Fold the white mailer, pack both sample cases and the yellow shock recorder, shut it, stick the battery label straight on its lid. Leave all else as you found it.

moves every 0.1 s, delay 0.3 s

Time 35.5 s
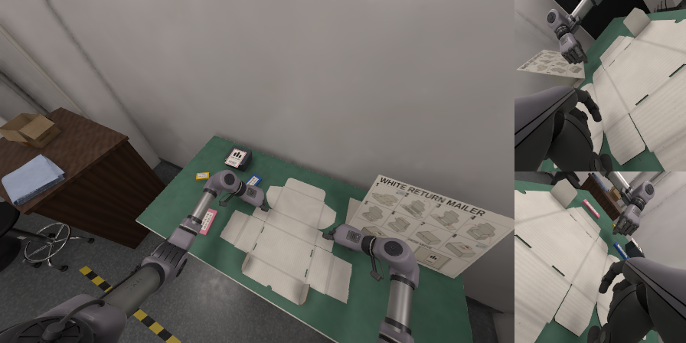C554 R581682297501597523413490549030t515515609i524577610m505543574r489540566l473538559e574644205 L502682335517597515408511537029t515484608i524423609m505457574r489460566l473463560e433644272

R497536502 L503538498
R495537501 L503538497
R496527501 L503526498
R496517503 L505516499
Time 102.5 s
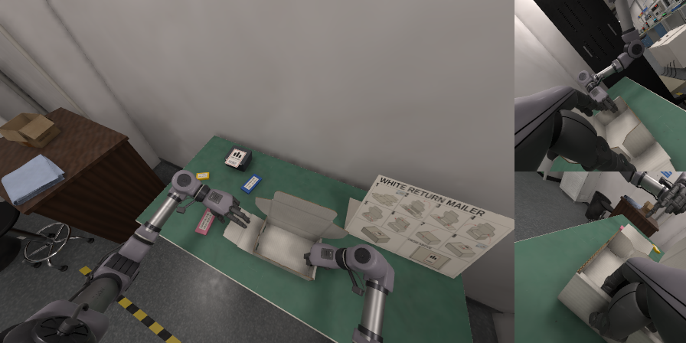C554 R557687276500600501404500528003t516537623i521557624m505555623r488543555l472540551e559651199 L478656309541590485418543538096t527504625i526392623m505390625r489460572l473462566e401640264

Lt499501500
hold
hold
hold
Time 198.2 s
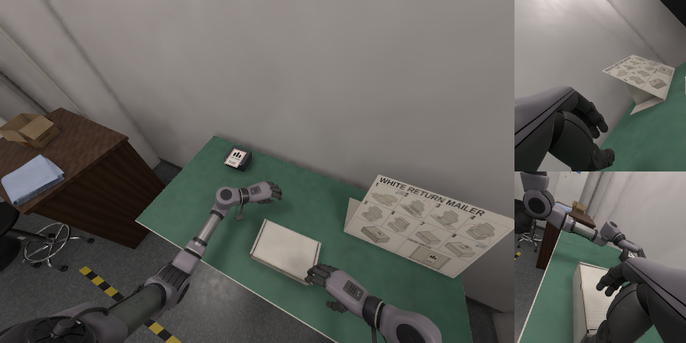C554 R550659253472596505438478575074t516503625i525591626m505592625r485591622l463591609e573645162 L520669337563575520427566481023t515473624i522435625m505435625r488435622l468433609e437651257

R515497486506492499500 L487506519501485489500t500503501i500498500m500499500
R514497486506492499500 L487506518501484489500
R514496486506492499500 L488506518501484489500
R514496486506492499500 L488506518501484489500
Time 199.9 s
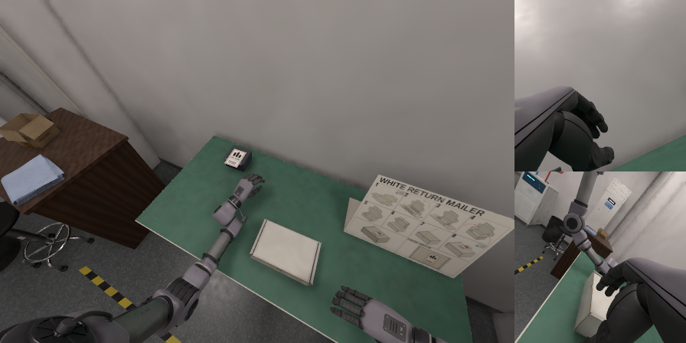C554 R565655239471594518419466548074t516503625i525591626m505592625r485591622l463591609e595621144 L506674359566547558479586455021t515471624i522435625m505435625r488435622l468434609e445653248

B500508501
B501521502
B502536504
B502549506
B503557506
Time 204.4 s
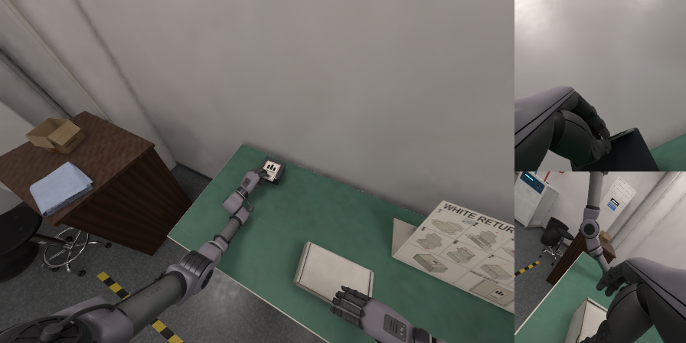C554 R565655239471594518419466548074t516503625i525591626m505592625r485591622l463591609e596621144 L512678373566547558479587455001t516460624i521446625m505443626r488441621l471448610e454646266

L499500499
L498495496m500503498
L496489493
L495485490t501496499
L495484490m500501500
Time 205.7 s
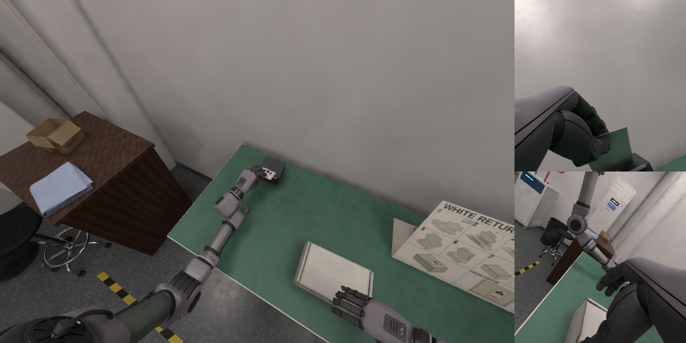C554 R565655239470594517419466548074t516503625i525591626m505592625r485591622l463591609e596621144 L508662363566547558478586455000t515459623i521447624m505445625r488441621l471449610e445653251

R484500507 L520492470500517499500
R482500508 L525497468500519500500
R481500509 L527498467500520500500
R481500510 L527498468500519499500
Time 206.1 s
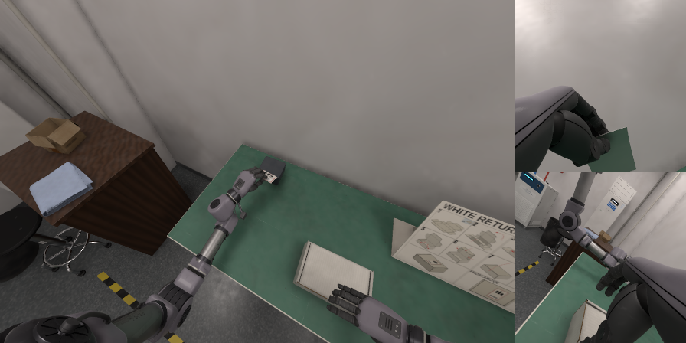C554 R562655241470594517419466548074t516503625i525591626m505592625r485591622l463591609e593625146 L509652352571547553474587457000t515459623i521447624m505445625r488441621l471449609e440654244

R480500509 L528498468500520499500
R480499508 L528498468500520500500
R481499509 L528498468500520500500
R482500509 L525498471499518500500
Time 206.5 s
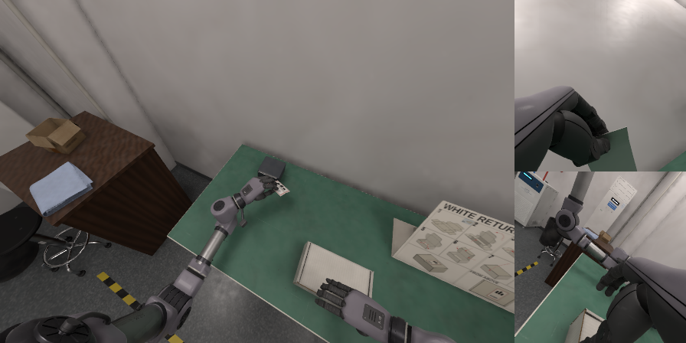C554 R554655245471594517419466548074t516503625i525591626m505592625r485591622l463591609e584635151 L520651337582547533464587465000t515459623i521447624m505445625r488441621l471449610e441654243

R488500506 L517499481499512499500
L506499493m500502499
hold
L501500500
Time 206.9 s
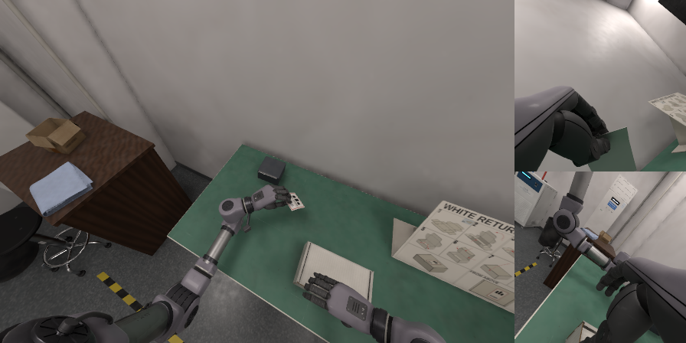C554 R546655248471594517419466548074t516503625i525591626m505592625r485591622l463591609e575643157 L532650323588547510456586476000t515459623i521447624m505445625r488441621l471449610e446654244

B500499500
B499496503
B496490507
B493483512
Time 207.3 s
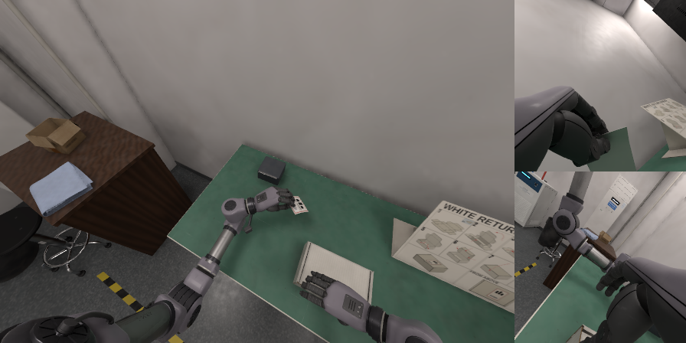C554 R545655249471594517419466548074t516503625i525591626m505592625r485591622l463591609e573644158 L534650321588547506456587477000t515459623i521447625m505446625r488441621l471449610e447654245

B491475518
B489468523
B486460528
B484455531
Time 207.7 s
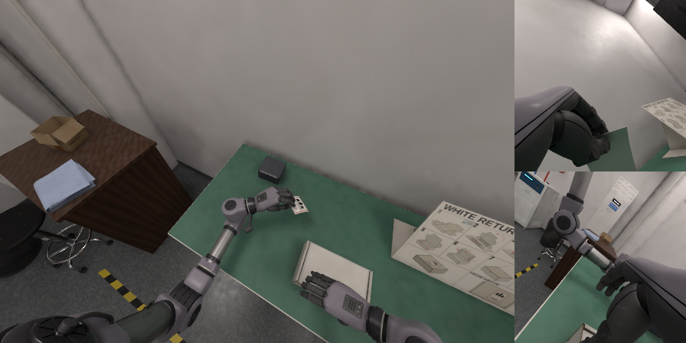C554 R545655249470594518419466548074t516503625i525591626m505592625r485591622l463591609e574644158 L534650321588547506456587477000t515459623i521447625m505446625r488441621l471449610e448654245

B482450535
B481445538
B480440542
B479436545
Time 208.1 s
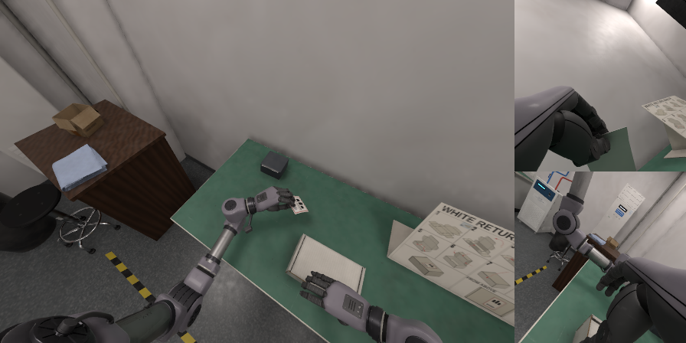C554 R545655249471594517419466548074t516503625i525591626m505592625r485591622l463591609e573644158 L534650321588547506456587477000t515459623i521447625m505446625r488441621l471449610e448654245

B478434547
B477432548
B477431548
B476429550
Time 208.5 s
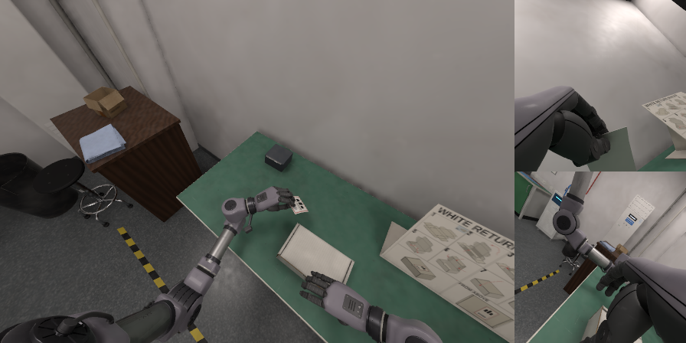C554 R545655249471594517419466548074t516503625i525591626m505592625r485591622l463591609e573644158 L534650321588547506456587477000t515459623i521447625m505446625r488441621l471449609e447654245

B477429550
B478433547
B479436545
B479438544
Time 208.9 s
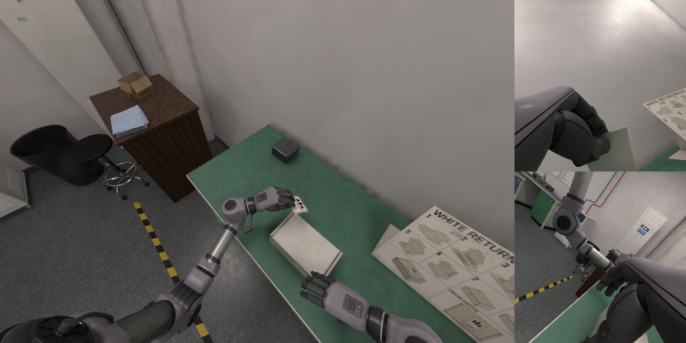C554 R545655249471594517419466548074t516503625i525591626m505592625r485591622l463591609e573644158 L533650321588547506456587477000t515459623i521447625m505446625r488441621l471449610e448654245

B480441542
L500500500 B481445539
B483451535
B484456531
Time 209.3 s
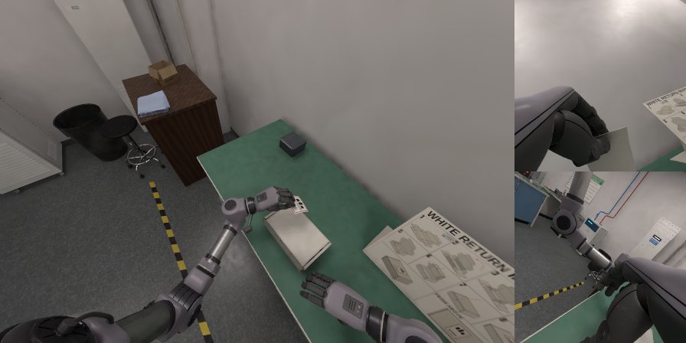C554 R545655249471594517419466548074t516503625i525591626m505592625r485591622l463591609e573644158 L534650321588547506456587477000t515459623i521447625m505446625r488441621l471449610e447654245

B486462527
B489469522
B491475518
B494483512
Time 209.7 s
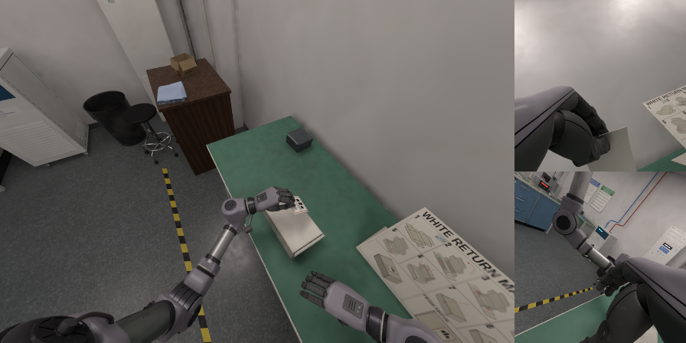C554 R545655249471594517419466548074t516503625i525591626m505592625r485591622l463591609e573644158 L534650321588547506456587477000t515459623i521447625m505446625r488441621l471449610e447654245

B496490507
hold
hold
hold
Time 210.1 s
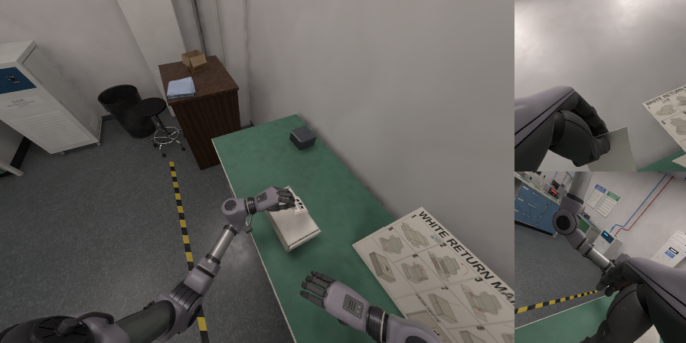C554 R545655249471594517419466548074t516503625i525591626m505592625r485591622l463591609e573644158 L534650321588547506456587477000t515459623i521447625m505446625r488441621l471449610e447654245

hold
hold
L503516495496500498500
L504530491493500497500
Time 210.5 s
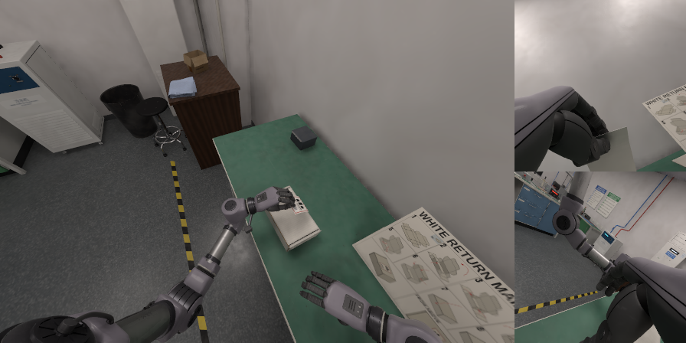C554 R545655249470594518419466548074t516503625i525591626m505592625r485591622l463591609e574644158 L534650321588547506456587477000t515459623i521447625m505446625r488441621l471449610e448654245

L500534489495500498500
L493528493
L489523496
L489522495
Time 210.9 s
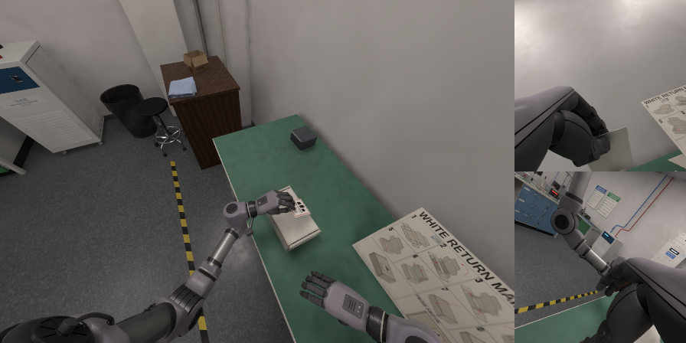C554 R545655249471594517419466548074t516503625i525591626m505592625r485591622l463591609e573644158 L535656319589545504458586473000t515459623i521447625m505446625r488441621l471449610e449654243

L490522495
L492520496499500501500t501497499i500502499
L497509499497501505500t500499500i500501500m500501500
L502497501495501510500t500501500i500499500m500499500
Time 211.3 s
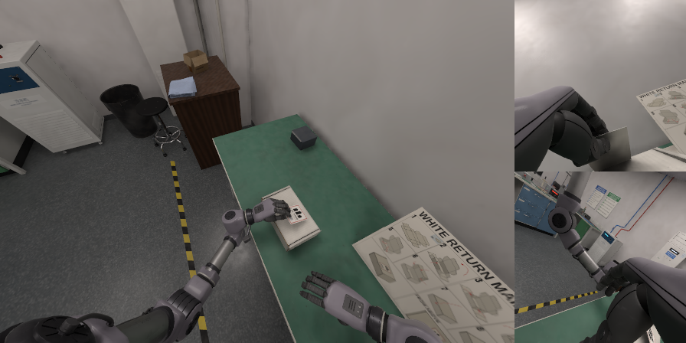C554 R545655249470594518419466548074t516503625i525591626m505592625r485591622l463591609e573644158 L531667317590544503458586472000t515459623i521447625m505446625r488441621l471449610e447654241

L503493503495501512500r500499500l500499500
L503495503495500511500t500499500i500501500m500500499r500499500l500499500
L503496503495501511500t500500499i500500499m500499500
L504496502495501511500t500502500i500498500m500498500r500498500l500498500
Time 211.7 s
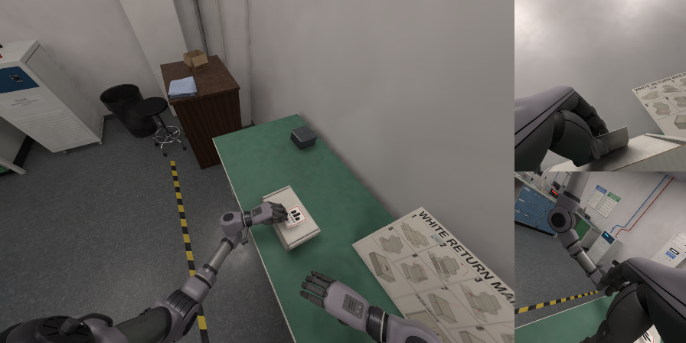C554 R545655249470594517419466548074t516503625i525591626m505592625r485591622l463591609e573644158 L529671316586550500452582469000t515460624i521447625m505446625r488441621l471449609e445654240

L505496502496501510500t500506500i501494500m500495500r500495500l499495500
L505497502496501510500t500505501i500496501m500498501r500498500l499497500
L505498502496501511500t500508501i500495501m500495501r500496500l499495500
L504498502496501511500m500498500r500498500l499495500
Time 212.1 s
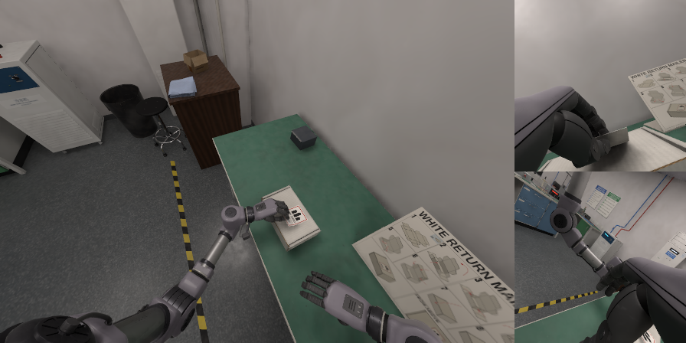C554 R545655249470594518419466548074t516503625i525591626m505592625r485591622l463591609e573644158 L530670316577564495439570464000t515460623i521446624m505444624r488440621l471448609e443654243

L505498502496501511500t500509500i501494500m500494500r500494500l498493500
L505499502496500511500t500505500i500498500m500499500r500499500
L505499503496500511500t501507500i500496500m500496500r500496500l499493500
L505501503496500511500
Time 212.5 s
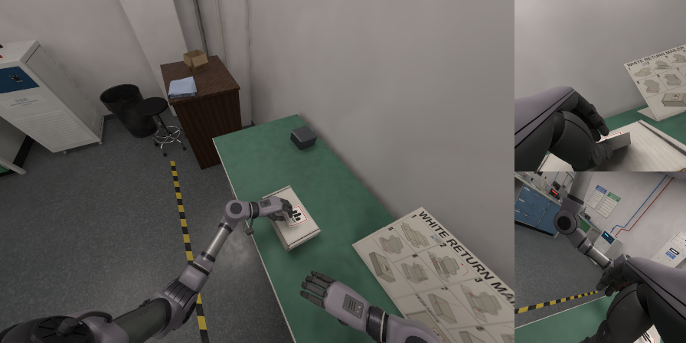C554 R545655249471594518419466548074t516503625i525591626m505592625r485591622l463591609e573644158 L532670317566575490428558461013t515468624i522440625m505440625r488436621l470442609e444654247

L505501503496501511500t501508500i501494500m500494500r499494500l499494500
L506502502496501511500t500504500i500497500m500497500r500497500l499497500
L506502502496500511500t500506500i501494500m500495500r500495500l499495500
L506503502496500511500i500497500
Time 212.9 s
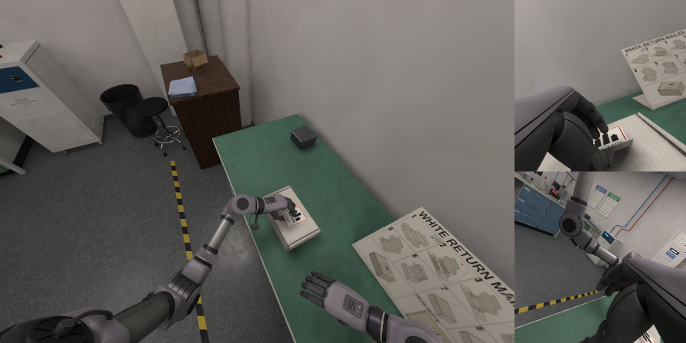C554 R545655249471594518419466548074t516503625i525591626m505592625r485591622l463591609e573644158 L534670318553584485420543458024t515475624i522436625m505436625r487432621l468434609e446652252

L505503502496500510500t500507500i501494500m500494500r499494500l499494500
L505503503496500510500t500504500i500497500m500496500r500497500l499497500
L505503503496500511500t500506500i501494500m500494500r500495500l499495500
L506503503495500511500t500503500i500497500m500497500l499497500
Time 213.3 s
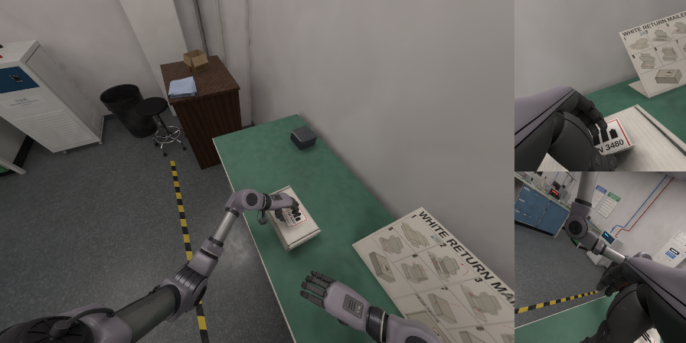C554 R545655249471594518419466548074t516503625i525591626m505592625r485591622l463591609e573644158 L536671319538590480414527456036t515481624i523430625m505430625r487426621l467429609e451650257

L506503502495500510500t499505499i501494500m500494500r499494500l499495500
L505504502495500510500t499502500i500497500m500497500r500496500
L505505502495500510500t499504500i501494500m500494500r499494500l499495500
L505504503496500510500t500505500i501492500m500493500r499493500l498493500
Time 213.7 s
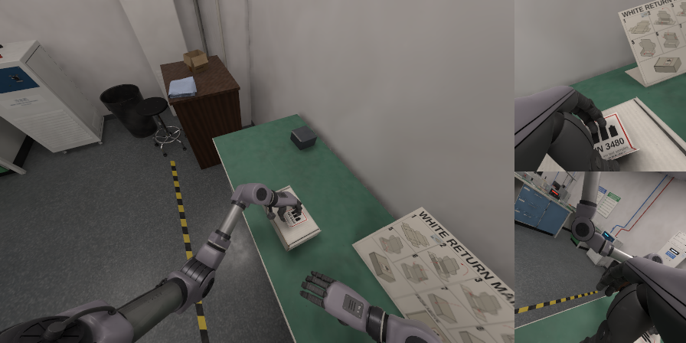C554 R545655249471594518419466548074t516503625i525591626m505592625r485591622l463591609e573644158 L537673320524593474411510455049t516489624i523424625m505424625r486421621l466424610e457647261

L503504501497500506500t500508500i501490500m500490500r499490500l499493500
L500505500t500509499i501491500m500491500r499487501l499495500
Lt500509499r499484501
L498505499499501501500t500506500i500498500r498482501l499497499
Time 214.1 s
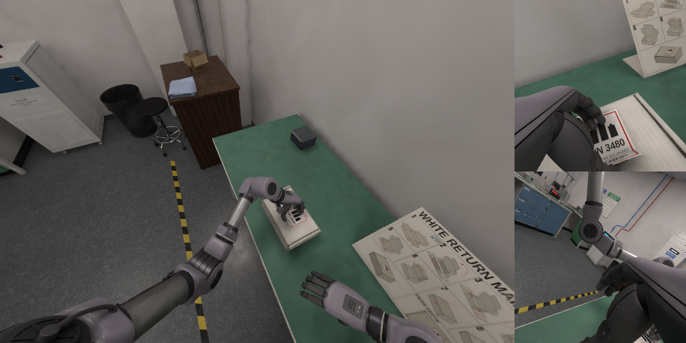C554 R545655249471594518419466548074t516503625i525591626m505592625r485591622l463591609e573644158 L539674320511594467411494455061t515494624i524418625m505418625r486420620l464417610e463644266

L495505498498501502500t500498501r498480500
L492505496498500503500t500495501r498479500
L490506494498500503500t500494501i500502500m500501500r499490501
L488506494497500503500t500491501i500504500m500502500r500496501
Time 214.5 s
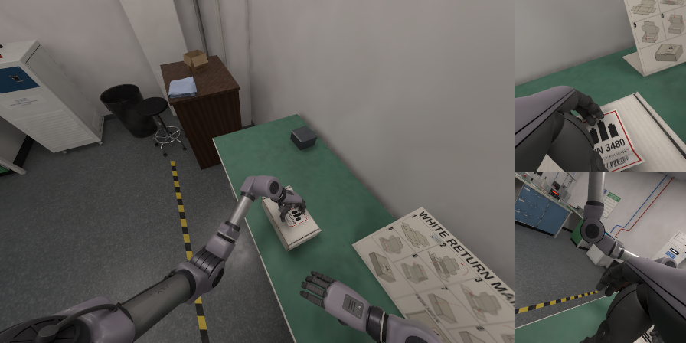C554 R545655249470594517419466548074t516503625i525591626m505592625r485591622l463591609e573644158 L539673320509594467411493455078t515503623i524409625m505409625r486418620l463412609e463643267

L485507493r500501501
L482507491t500496500i500501500m500501500
L481507490t500504499i500497500m500498500r500504501
L481507489m500498500
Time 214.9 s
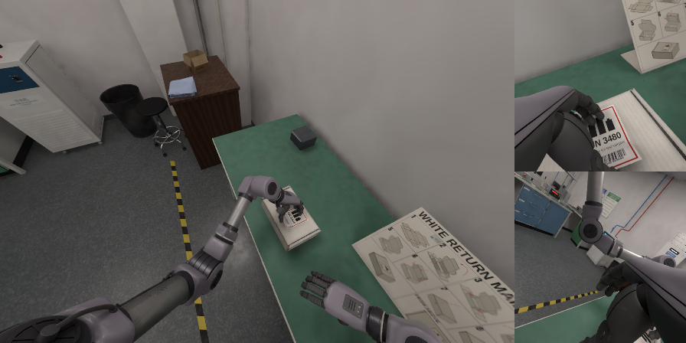C554 R545655249471594518419466548074t516503625i525591626m505592625r485591622l463591609e573644158 L536673319507594466411491455071t515497625i524411625m505410625r485405620l463412609e461644266

L481507489r501508502
L481507489r501510502
L481507489r501512502
L481507489r501513502
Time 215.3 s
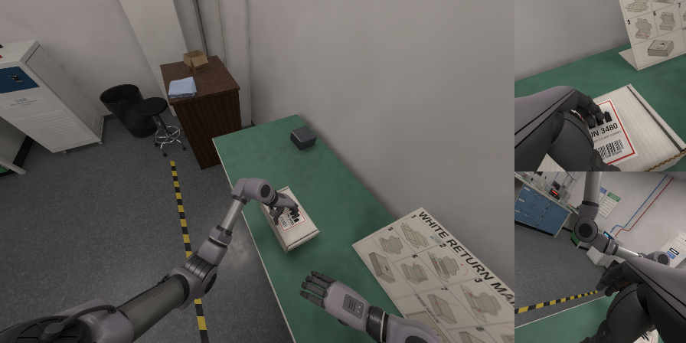C554 R545655249471594518419466548074t516503625i525591626m505592625r485591622l463591609e573644158 L530673316507594466411491455071t515496624i524411625m505410625r485402620l463412609e457647263

L481507489r501511502
L482507489r501512501
L487507492r501512501
Lr501512501
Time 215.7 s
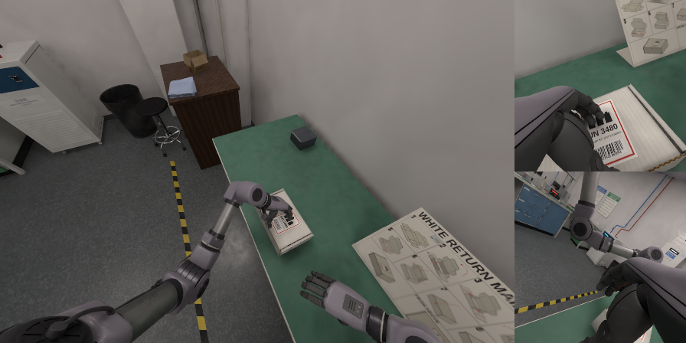C554 R545655249471594518419466548074t516503625i525591626m505592625r485591622l463591609e573644158 L523673313507594467411491455073t515497624i524410625m505409625r485404621l463412609e451649260

L496507496r501511501
Lr501509501
L496505496498500502500
L494496495499500499500
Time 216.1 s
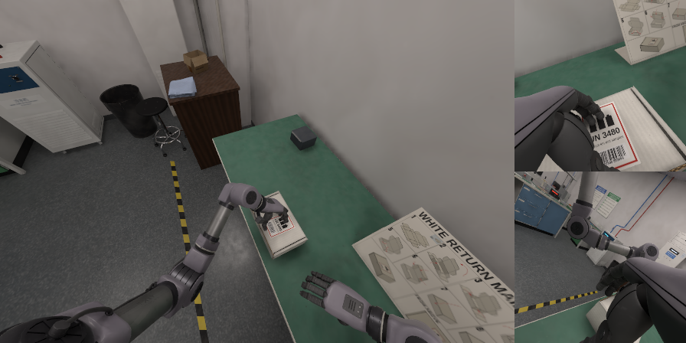C554 R545655249471594518419466548074t516503625i525591626m505592625r485591622l463591609e573644158 L519673311507594466411491455073t515497624i524410625m505409625r485410621l463411609e447650258

L493484494500500496500r500505501
L494473497502500494500r500497500
L495469498503500494500r499492500
L493466496504500492500r499492499
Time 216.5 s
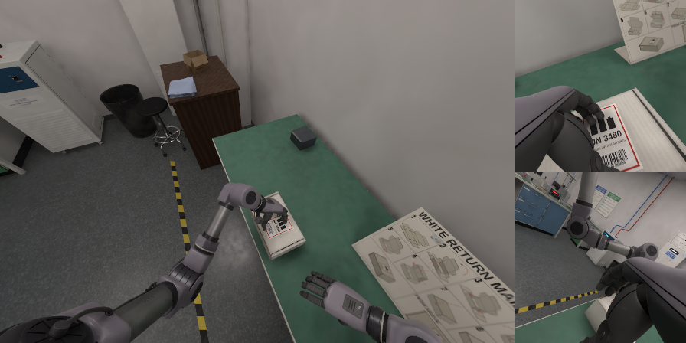C554 R545655249471594517419466548074t516503625i525591626m505592625r485591622l463591609e573644158 L519672310508594466411491455073t515497624i524410625m505409625r486416622l463411609e446650258

L491463494504500490500
L489461494505500489500
L489461495505500489500
L493475496
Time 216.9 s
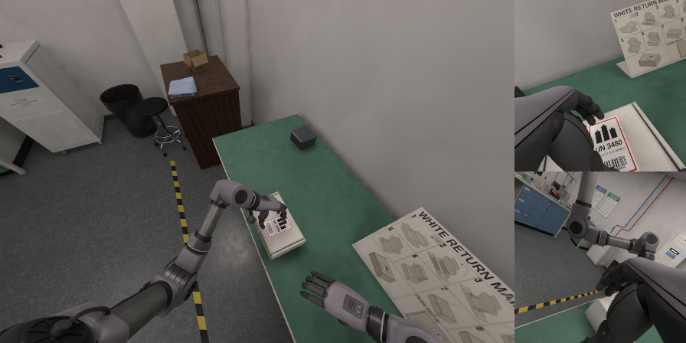C554 R545655249470594518419466548074t516503625i525591626m505592625r485591622l463591609e573644158 L516660309517594471411502455073t515497624i524410625m505409625r485411622l463411609e441651259

hold
L501499500
hold
hold
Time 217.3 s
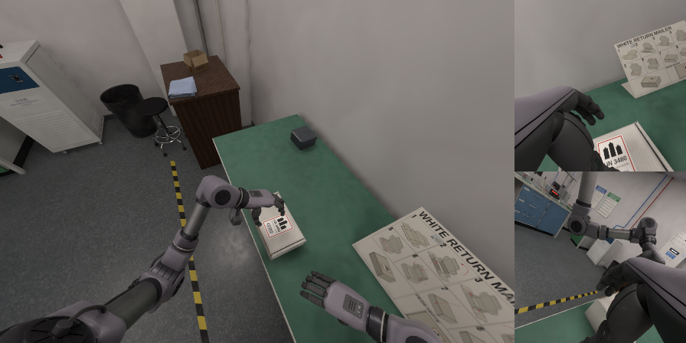C554 R545655249470594518419466548074t516503625i525591626m505592625r485591622l463591609e574644158 L513645307529593477412517455073t515497624i524410625m505409625r485409622l463411609e432650261

hold
L500501500500500499500
L499501501
hold
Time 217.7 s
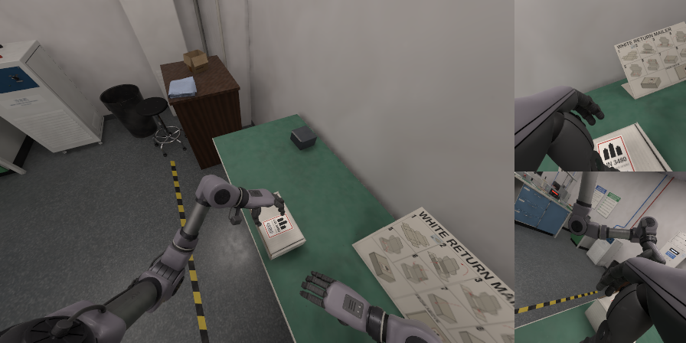C554 R545655249470594518419466548074t516503625i525591626m505592625r485591622l463591609e574644158 L513645307529593477412517455073t515497624i524410625m505409625r485409622l463411609e432649261

hold
hold
L502509500502500502500t500496500i500502500m500502500r500502500l500501500
L505517500503501505500t500493500i499505500m500505500r501506500l501505500
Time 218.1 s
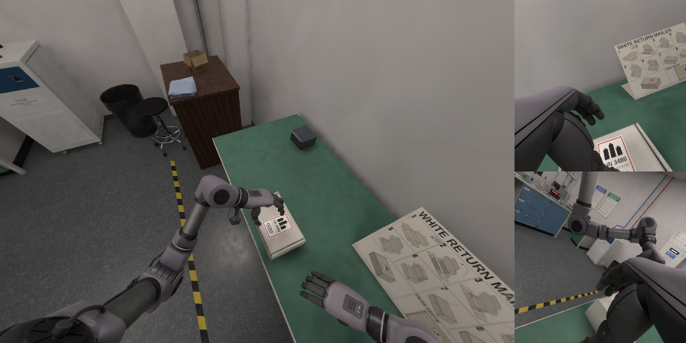C554 R545655249470594518419466548074t516503625i525591626m505592625r485591622l463591609e573644158 L512645307530592477412517456073t515497624i524410625m505409625r485409622l463411609e431649261

L506521500504501505500t500490500i499509500m500509500r501509500l502507500
L506521501504501505500t500489500i499510500m500511500r501510500l502507499
L505521500504500505500t500489500i499511500m500511500r501511500l501506498
L505520500504500505500t500490500i499511500m500511500r501511500l501506499
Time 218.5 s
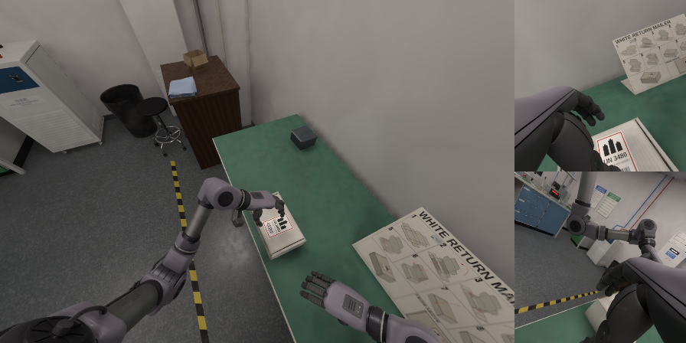C554 R545655249471594517419466548074t516503625i525591626m505592625r485591622l463591609e573644158 L514650307526594479411515457065t515493624i524413625m505412625r486413622l464417611e433650259

L506521500504500505500t500498500i500502500m500501500r500505500
L506521500504501505500t500502500i500501500m500500501r500501500l500502500
L506521500504501505500t500500501i500502500m500502500r500501500l501503500
L505520501504501505500t500501500i500501500m500501500r500502500
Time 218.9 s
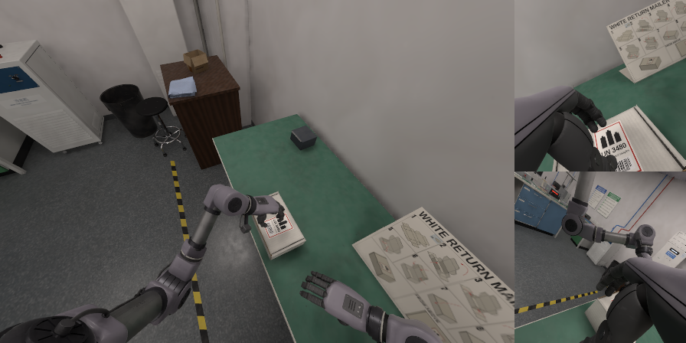C554 R545655249471594517419466548074t516503625i525591626m505592625r485591622l463591609e573644158 L516659308519597484410511458039t515480624i523427625m505426625r487426622l466425609e438652254

L505520501505500505500t500495499i500503499m500502499l500502500
L505520500504500505500t500498500i500501500m500502500
L504518499503500504500m500501500
L502514500t500496500i500502500m500501500
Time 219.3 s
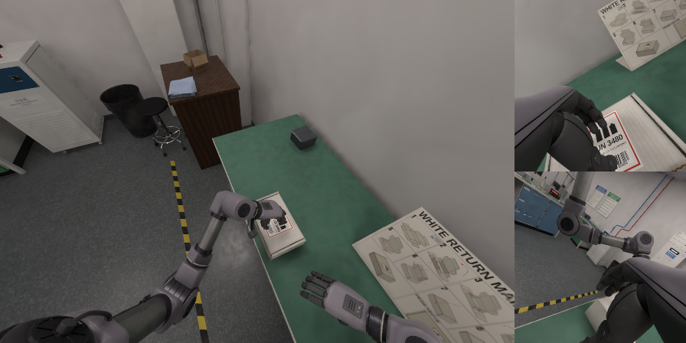C554 R545655249471594517419466548074t516503625i525591626m505592625r485591622l463591609e573644158 L518668308512599490409507460040t515481624i523427625m505426625r487428622l467428609e443653249

L500512501t500499500i500501500m500501500
L500510500t500497500i500501500
L500507500t500501500i500499500m500501500
hold
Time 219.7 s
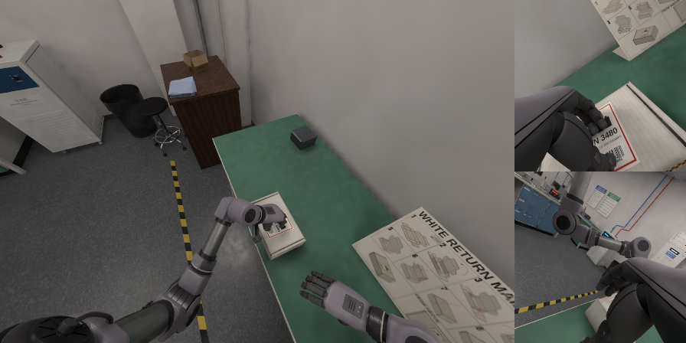C554 R545655249471594517419466548074t516503625i525591626m505592625r485591622l463591609e573644158 L519675308507600494409504460034t515478624i523429625m505427625r487428622l467428609e446654245

Lm500500501
Lt500499500
Lt500497500i500501500
Lt500493499i500503499
hold
Lt500493499i500503500m500501500
L498504499
